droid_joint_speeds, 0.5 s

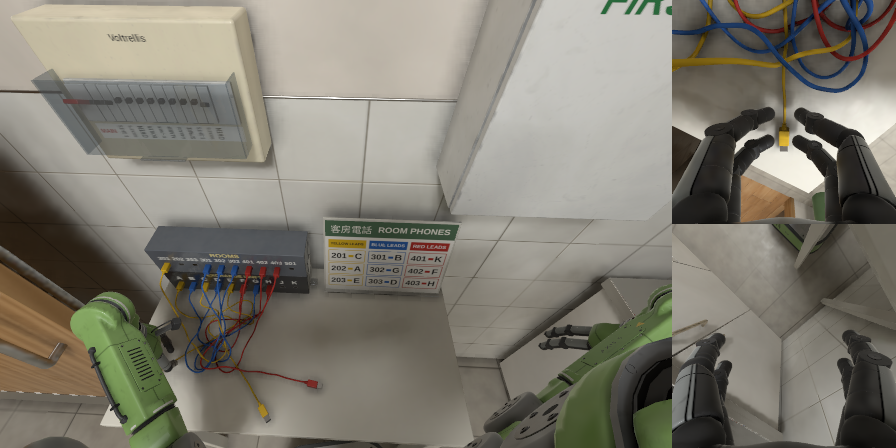R joints 66 -9 50 77 108 162 1, 242 -561 981, 0 0 -100, 77 64 0, 126, tips 18 -74 147, 18 74 147, -18 74 147, -18 -74 147. L joints 34 3 4 102 126 140 118, 385 398 874, 0 0 -100, -90 -43 0, 21, tips 18 19 147, 18 -18 146, -18 -19 147, -18 18 147. Torso joints 807. Base. Camera 110 -9 1651, 66 -7 -75, -11 -99 0

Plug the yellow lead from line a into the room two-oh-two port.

[0.00, 0.00, 0.00, 0.00, 0.00, 0.00, 0.00, 0.00, 0.000, 0.000, 0.000, 0.000, 0.000, 0.000, 0.000, 0.000, 0.000, 0.000, 0.000, 0.000, 0.00, 0.01, -0.06, -0.04, 0.12, -0.18, 0.12, 0.91, 0.000, -0.012, 0.000, 0.000, 0.010, 0.000, 0.000, 0.011, -0.001, 0.000, -0.012, 0.000, 0.000, 0.000, 0.000, 0.000]
